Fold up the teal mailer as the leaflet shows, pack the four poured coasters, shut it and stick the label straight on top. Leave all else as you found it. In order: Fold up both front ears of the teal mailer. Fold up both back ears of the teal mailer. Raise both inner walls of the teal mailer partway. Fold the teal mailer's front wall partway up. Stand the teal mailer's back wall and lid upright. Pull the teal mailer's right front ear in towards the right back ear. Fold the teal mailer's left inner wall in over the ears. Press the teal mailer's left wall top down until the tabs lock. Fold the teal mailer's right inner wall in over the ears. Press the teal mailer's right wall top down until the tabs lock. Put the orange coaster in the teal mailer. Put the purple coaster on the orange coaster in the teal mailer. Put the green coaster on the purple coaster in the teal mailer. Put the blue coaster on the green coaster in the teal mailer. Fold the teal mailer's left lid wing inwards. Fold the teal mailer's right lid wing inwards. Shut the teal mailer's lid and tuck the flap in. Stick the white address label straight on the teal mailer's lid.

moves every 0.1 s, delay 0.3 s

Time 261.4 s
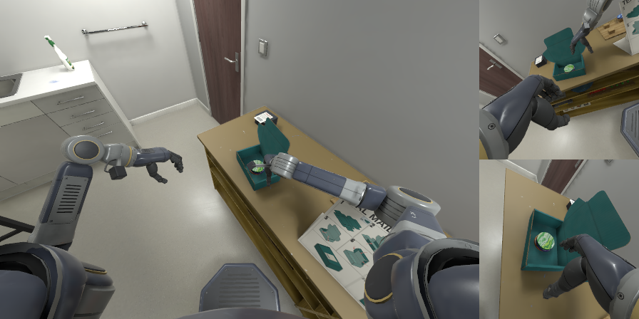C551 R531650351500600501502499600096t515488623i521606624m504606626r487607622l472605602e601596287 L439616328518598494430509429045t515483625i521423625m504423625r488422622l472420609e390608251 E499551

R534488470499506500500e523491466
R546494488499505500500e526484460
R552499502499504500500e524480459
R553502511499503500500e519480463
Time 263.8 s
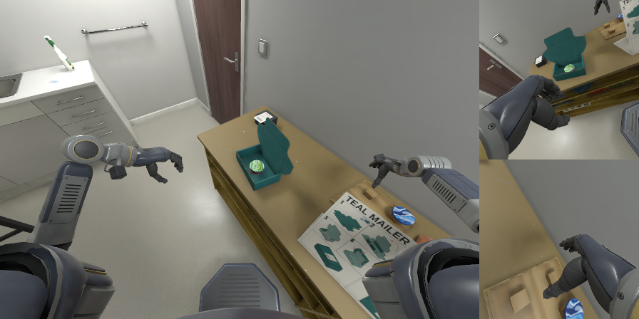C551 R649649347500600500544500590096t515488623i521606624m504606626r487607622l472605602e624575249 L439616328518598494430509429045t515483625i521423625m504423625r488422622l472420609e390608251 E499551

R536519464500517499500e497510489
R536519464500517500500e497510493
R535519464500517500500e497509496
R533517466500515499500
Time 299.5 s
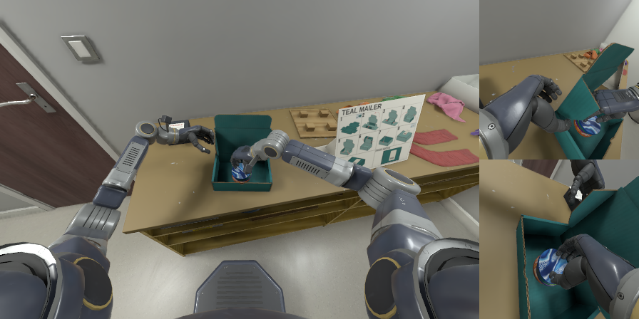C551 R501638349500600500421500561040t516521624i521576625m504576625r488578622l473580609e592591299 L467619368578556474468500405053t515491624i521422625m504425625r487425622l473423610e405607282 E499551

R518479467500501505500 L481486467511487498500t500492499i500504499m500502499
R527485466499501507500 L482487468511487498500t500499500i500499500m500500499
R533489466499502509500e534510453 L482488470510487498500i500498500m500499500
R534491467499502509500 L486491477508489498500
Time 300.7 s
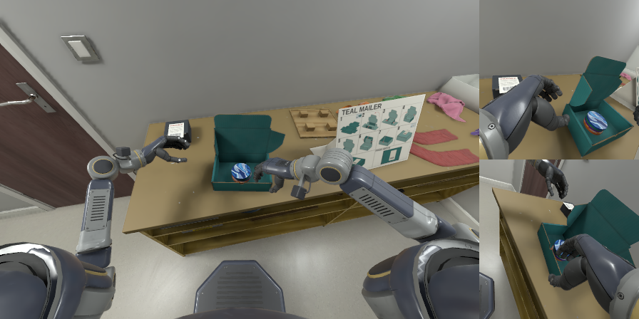C551 R521622321480598498425486564046t515517624i521577625m504577625r488578622l473580609e614594265 L447611349583554512499524403045t515483624i521423625m504423625r487423622l473421609e410624248 E499551

hold
R501501500 L500500498
hold
hold
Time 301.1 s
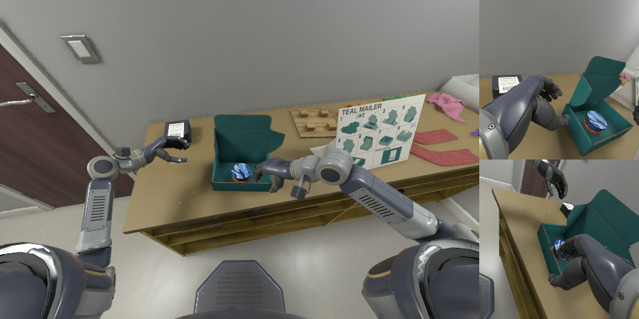C551 R520622321480598499425486565046t515517624i521577625m504577625r488578622l473580609e614595265 L447611349583554512499524403045t515483624i521423625m504423625r487423622l473421609e410624248 E499551

hold
R510497505498505506500 L509501492502505506500
R519494512496510512500 L518503486505510512500
R524493514496512514500 L523504483506512515500
R524494514496511514500 L523504483505512515500e492495502
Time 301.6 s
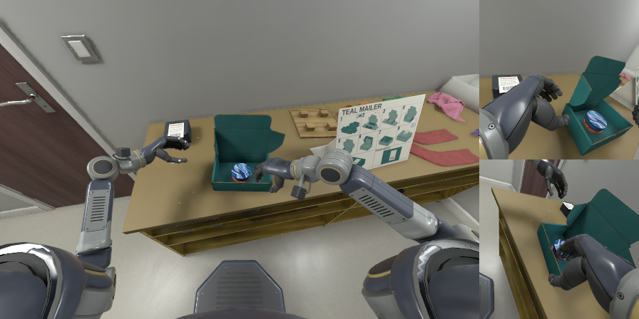C551 R521622322479598498425485565046t515517624i521577625m504577625r488578622l473580609e614596262 L448611349583555512498524403045t515483624i521423625m504423625r487423622l473421609e410624248 E499551

R523495514496511514500 L522505483505512514500e491494503
R522494514496512514500 L521505483505512514500
R521494514495512514500 L522505483505512514500
R522494513495511514500e494508487 L522505483505511514500
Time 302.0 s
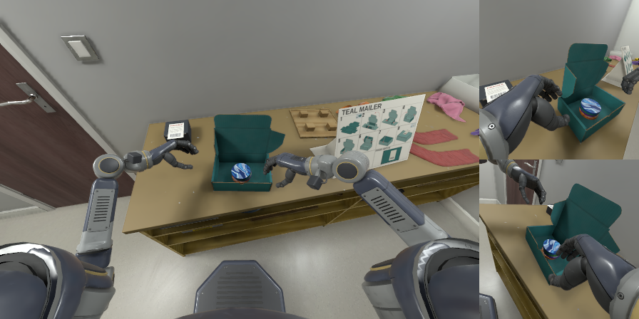C551 R529619328461592497440477577046t515517624i521577625m504577625r488578622l473580609e614600253 L456614342572569504478528407045t515483624i521423625m504423625r487423622l473421609e408623248 E499551

R522495513496511514500 L522505483505511514500
R522494513496512513500 L522504482505512514500
R522495513496512513500 L522505482505512514500
R522495514496512514500 L522505483505512514500
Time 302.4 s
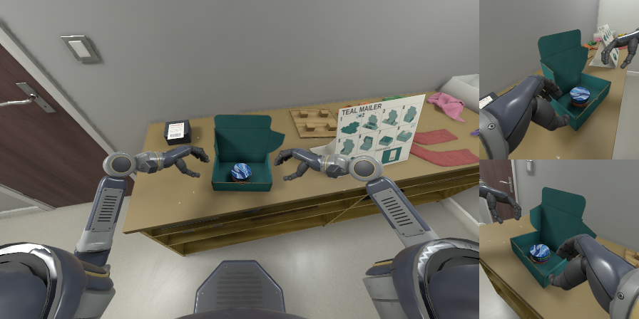C551 R539616335440580500462472588046t515517624i521577625m504577625r488578622l473580609e610606243 L466617334554584498454528416045t515483624i521423625m504423625r487423622l473421609e405621251 E499551

R521495515496511514500 L523506484505512514500
R519495518496511513500 L525507488504511514500e492486528
R515497528496509511500e500501515 L531508500504509514500
R509501539497507508500e503497529 L535509512503507514500
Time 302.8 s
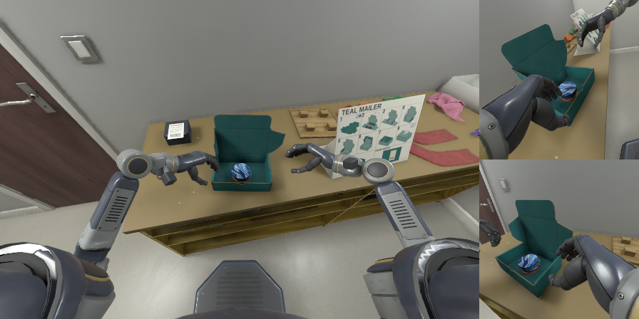C551 R547614341427568507482472594046t515517624i521577625m504577625r488578622l473580609e607610240 L474620328536593497436522426045t515483624i521423625m504423625r487423622l473421609e403619256 E499551

R503504546499504505500e503494538 L537510523502505512500
R498505547e501492543 L536510530502503510500
R495504547e499490546 L533511532502502508500
R493504545 L528513531502501506500
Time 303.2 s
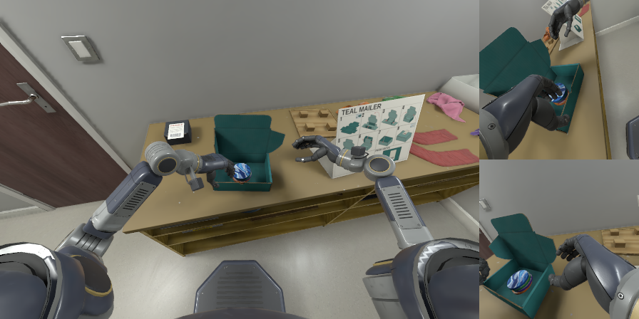C551 R554612354418556513499476597046t515517624i521577625m504577625r488578622l473580609e606610247 L486623328515599498423510437045t515483624i521423625m504423625r487423622l473421609e402611274 E499551

R487505538 L517518529501501504500
R480505529 L505522525
R472505515 L499519514
R469504503e495500509 L498513503
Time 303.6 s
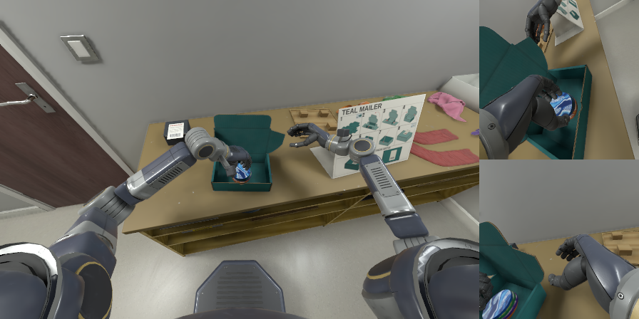C551 R552615376417554514501476597046t515517624i521577625m504577625r488578622l473580609e604606269 L501629343500600500419500441045t515483624i521423625m504423625r487423622l473421609e414602295 E499551

R479502498 L499509499
L499507499
R500500499 L500507499
L499508499
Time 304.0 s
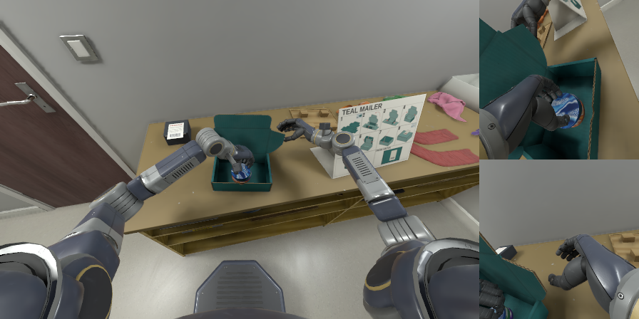C551 R542617382417554514501476597046t515517624i521577625m504577625r488578622l473580609e601606273 L502636348499600499419499441045t515483624i521423625m504423625r487423622l473421609e416604294 E499551

L499509499t500499500
Li500500501
Lm500499501
Lt500498501
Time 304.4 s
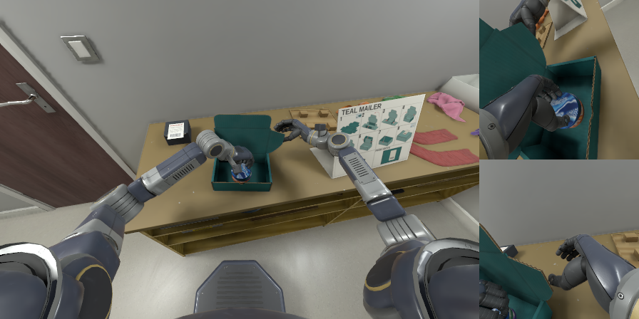C551 R540617382417554515501475597046t515517624i521577625m504577625r488578622l473580609e601606275 L502638349500600500419500441045t515484624i521423625m504424625r487423622l473421609e416605294 E499551

hold
Li501498501
R499499500 Li501498500m500499500
R499499501 Lt500497500
Lm500499500
hold
Lt499497500
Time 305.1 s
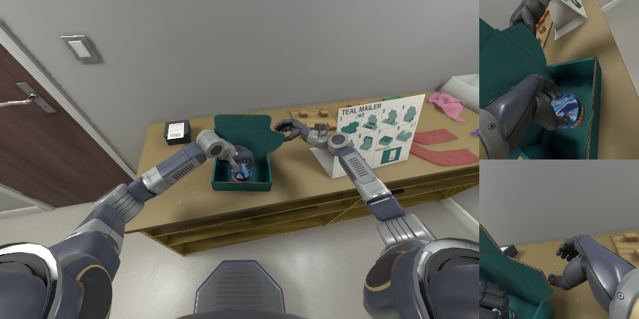C551 R540617382417554515501475597046t515517624i521577625m504577625r488578622l473580609e601606275 L502637350500600500419500441045t515484625i521424626m504423625r487423622l473421609e416605295 E499551

hold
R499500495
R499500486 Lm499499501
R499500482498499500500 L499510498i500498500
R499500484496497500500 Lt499497499
R498501487496495500500 L498510499500500500500
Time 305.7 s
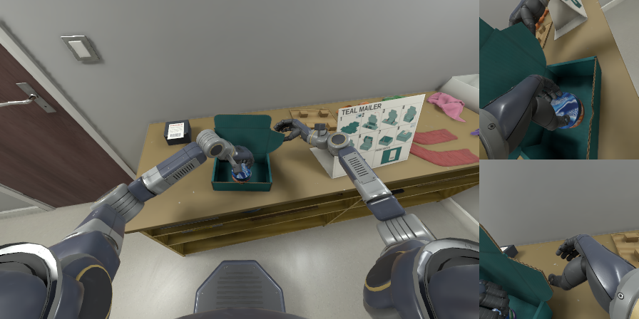C551 R540617382417554515501475597046t515517624i521577625m504577625r488578622l473580609e601606274 L502637349500600500419500441046t515484625i521424625m504423625r487423622l473421609e416605295 E499551

R497502488495493500500t500499500 L498510499
R495502488495492499500 Lt499496500
R492501487494492499500t500497500 Lm500499501
R488501487494493499500
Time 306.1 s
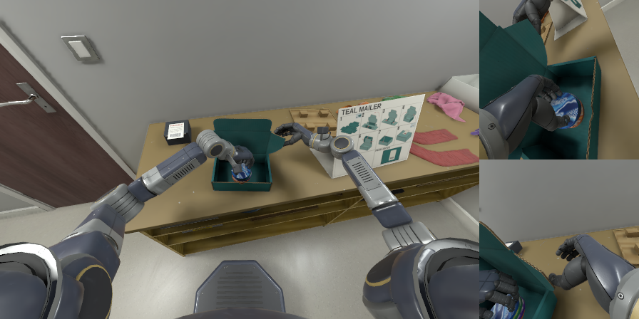C551 R540618375417555509498479598044t515518624i521577625m504577625r488578622l473580609e603607270 L502637350500600500419500441046t515484624i521423625m504423625r487423622l473421609e416605294 E499551

R485501488494492499500t501495501e503490509
R482502490493491499500t503494501 Lt499495500i499498501
R480502492493491499500t504493501
R479501494494492499500t505493501 Lm501499501
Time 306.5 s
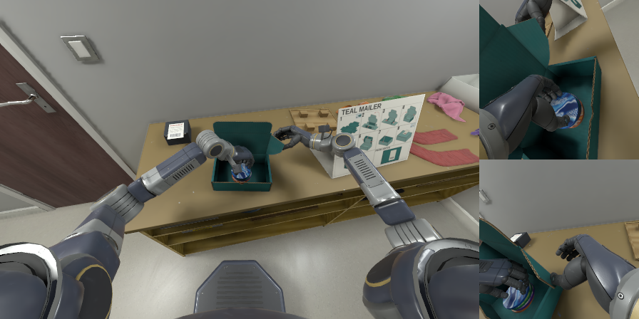C551 R537619369417556496487488598042t513520624i521577625m504577625r488578622l473580609e604604272 L502637349500600501419500441046t515484624i521423625m504423625r487423622l473421609e416605294 E499551

R479501497495494499500t505493501
R482501500497496499500 Lt500495500
R484501501
R488499501t501500500i500495500m500495500r500495500l500496500
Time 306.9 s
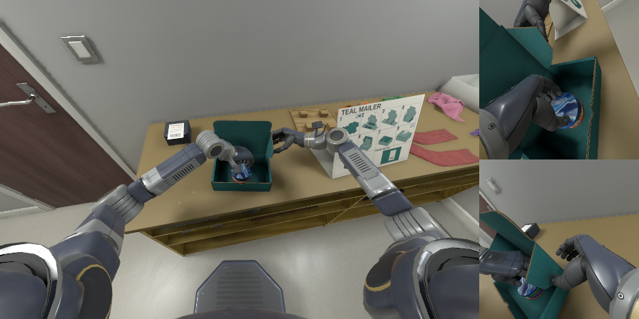C551 R530619365420556480474497596046t514516624i521577625m504577625r488578622l473580609e604601278 L502638349500600501419501441046t515484624i521423626m503423626r487423622l473421609e416605294 E499551

R491498499t500501499 Li500499500
R495498499m500495500r500495500l500496500
R495499501t500501500i500496500m500495500r500495500l500496500
R495500502i500501500m500495500r500495500l500495500
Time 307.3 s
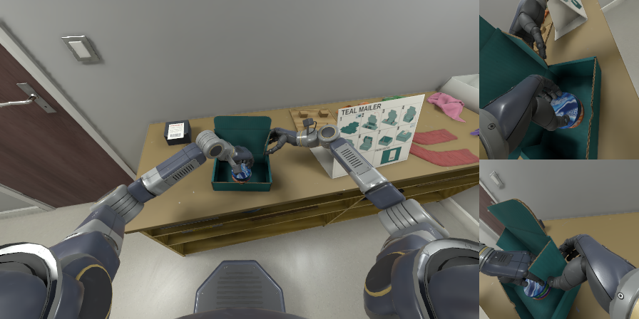C551 R524620365421556475470500595050t516512625i521576625m504576625r488577622l473579609e602600282 L502638349501600501419501441046t515483624i521423626m504423626r487423622l473421609e416605294 E499551

R495500503i500501500m500495500r500495500e500496505 Lm500499500
R495500503m500495500r500495500l500495500
R494500503m500495500r500495500l500495500 Lt500495500m499500500
R495500503m500495500r500495500l500495500
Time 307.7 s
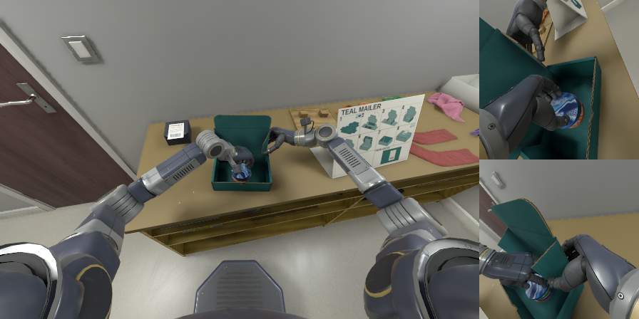C551 R521619366421556475470500595044t514511624i521572625m504569625r488569622l473572609e602599283 L502638350500600501419501441046t515483624i521423626m504423626r487423622l473421609e416605294 E499551

R496501503m500495500r500495500l500495500
R496501503t501508500i500498500m500500499r500499500l500498500
R496500503t502518498i500493499m500499499r500501500 Li500500499
R497500503t502525496i500489498m500497498
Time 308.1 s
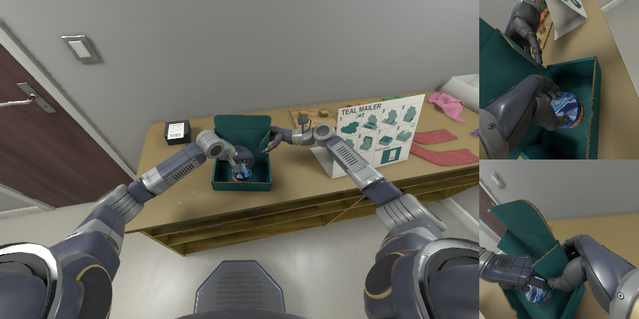C551 R520619367421556475470500595043t514511625i521573625m504564625r488564622l472567609e601598284 L502637349500600500419500441046t515483624i521423626m504423625r487423622l473421609e416605294 E499551

Rt502523495i500490497
R499500502t501518496i500490498m501490498r500498500l500498500 Lm500501500
R499500502t500505499i500494499m501490498r500494500l500495500 Li500501501
Rt499501500i500495500m501491498r500494500l500494500
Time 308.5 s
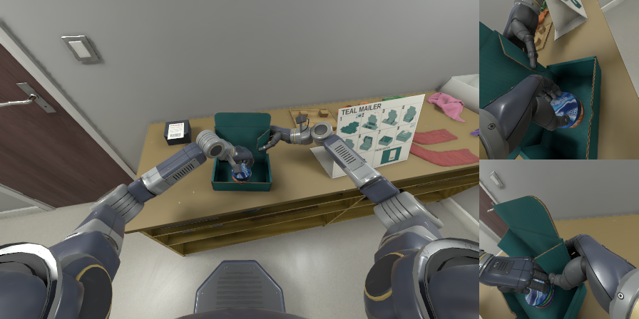C551 R519619368421556475470500595022t516527623i521565624m504561624r488563622l472565609e600598286 L502637349500600500419500441046t515483624i521423625m504423625r487423622l473421609e416605295 E499551

R500499501t499502500i500496500m500492498r500493500l500494500
Rt499500501i500499501m500494499l500495500
R500500500t499500501r500496500l500496500
Rt499501500i500499500m500494498r500497500l500496500
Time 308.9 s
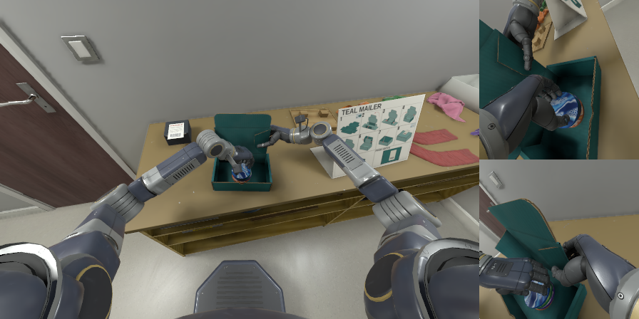C551 R518619369421556476470500596009t516533622i521559623m505555624r488559622l472561609e600598286 L502637349500600500419500441045t515483624i521423625m504423625r487423622l473421609e416605295 E499551

Rt500504499i500497500m500494498r500496500l500497500
Rl500497500
Rm500494498
Ri500498500m500493498r500499500 Li500501500
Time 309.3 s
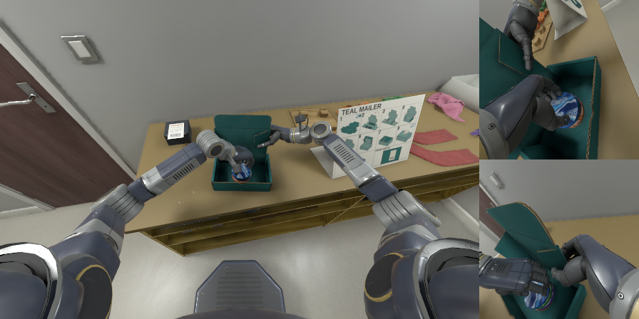C551 R518619369421556476470500596010t515531623i521558624m504553625r488554622l472555609e600598286 L502637349500600500419500441045t515483624i521423625m504423625r487423622l473421609e416605294 E499551

Rt500507499i500497499m501493497
Rt500511497i500496498m501492496
Rt500513496i500495498m501492496
Rt500510497i500497499
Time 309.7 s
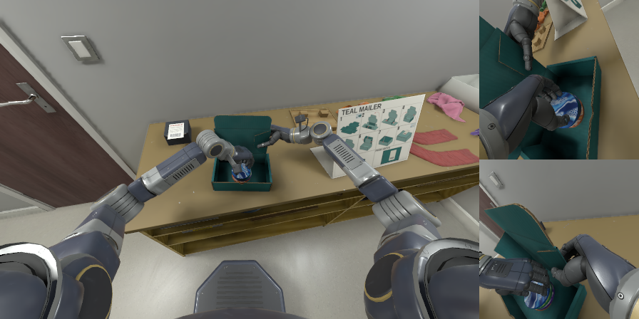C551 R518619369421556476470500596007t515532623i521555624m503552625r488551622l472552609e600598286 L502637349500600500419500441045t515483624i521423625m504424625r487423622l473421609e416605294 E499551

Rt500511497
Rt500513496i499496498m501491495
Rt501515495i499495498m501490495
Rt501516495i500494498
Rt500515496m500489495r500498500l500498500 Lt500496499i500502500
Rt500511497i500497499
R500500500499500500500t500512497i499496499
Rt500515495i499495498m502489494 Lm500499500
R500501498t500513496m502491496r500497499
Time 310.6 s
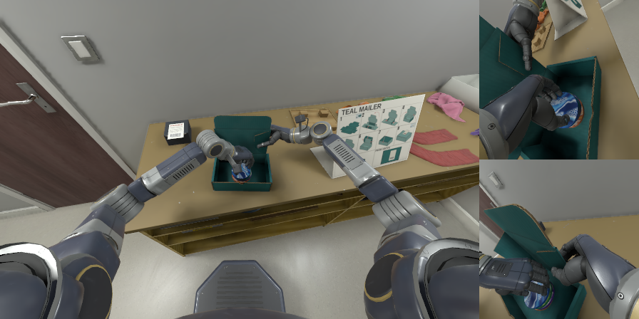C551 R518619369421556476471500596005t516533623i521553624m504551625r488550622l472552609e600598286 L502637349500600500419500441045t515483624i521423625m504424625r487423622l473421609e416605294 E499551

R500501493t500505499i500499500m501497499r500499500 Lt501495500
R500500488t500499500i501501500m500501500r500501500l500501500
R501500489t501498499i501503500m500502499r500503500l500503500 Lt500495501i499502500
R502501492t501497499i500504500m500502499r500503499l500504500 L499510498m501499501
